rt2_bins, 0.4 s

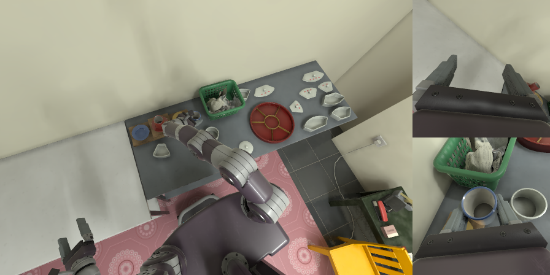R 580 -229 116, 21 -77 -61, -97 -25 -2, 56. L 342 448 272, 95 13 -27, 22 -92 33, 94. Base. Camera 154 20 1092, 28 -22 -93, -53 -85 4

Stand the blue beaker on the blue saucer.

0 126 161 134 128 128 188 130 128 128 128 128 128 128 0 128 128 128
